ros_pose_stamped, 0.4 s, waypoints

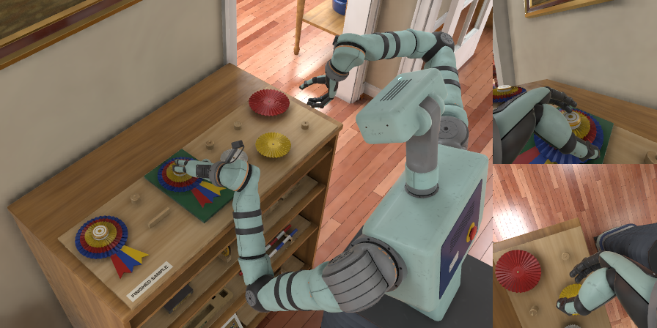R 508 -226 159, 79 30 -53, -50 -19 -85, 38, tips 13 14 104, 18 65 105, 4 65 105. L 656 110 62, 67 -45 -59, -65 -74 -17, 69, tips 12 1 105, 18 -81 106, 2 -80 106. Base. Camera -32 780 1073, 41 -55 -73, -80 -60 1
right_pose: {position: {x: 0.5082, y: -0.2263, z: 0.1592}, orientation: {x: -0.719, y: 0.498, z: -0.277, w: 0.397}}
right_gripper: {position: 0.0381}
right_thumb: {thumb_x: 0.0126, thumb_y: 0.0140, thumb_z: 0.1045}
right_index: {index_x: 0.0179, index_y: 0.0646, index_z: 0.1054}
right_middle: {middle_x: 0.0036, middle_y: 0.0647, middle_z: 0.1051}
left_pose: {position: {x: 0.6562, y: 0.1099, z: 0.0621}, orientation: {x: 0.822, y: -0.347, z: 0.444, w: 0.086}}
left_gripper: {position: 0.0694}
left_thumb: {thumb_x: 0.0123, thumb_y: 0.0015, thumb_z: 0.1045}
left_index: {index_x: 0.0179, index_y: -0.0810, index_z: 0.1057}
left_middle: {middle_x: 0.0025, middle_y: -0.0800, middle_z: 0.1061}
base: {forward: 0.0000, left: 0.0000, turn_left: 0.000}

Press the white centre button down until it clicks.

right_pose: {position: {x: 0.5074, y: -0.2265, z: 0.1602}, orientation: {x: -0.719, y: 0.498, z: -0.278, w: 0.398}}
right_gripper: {position: 0.0384}
right_thumb: {thumb_x: 0.0124, thumb_y: 0.0138, thumb_z: 0.1045}
right_index: {index_x: 0.0179, index_y: 0.0648, index_z: 0.1054}
right_middle: {middle_x: 0.0036, middle_y: 0.0648, middle_z: 0.1051}
left_pose: {position: {x: 0.6471, y: 0.1445, z: 0.0978}, orientation: {x: 0.822, y: -0.346, z: 0.443, w: 0.089}}
left_gripper: {position: 0.0754}
left_thumb: {thumb_x: 0.0124, thumb_y: 0.0043, thumb_z: 0.1044}
left_index: {index_x: 0.0179, index_y: -0.0831, index_z: 0.1056}
left_middle: {middle_x: 0.0029, middle_y: -0.0839, middle_z: 0.1051}
base: {forward: -0.0001, left: 0.0000, turn_left: 0.000}
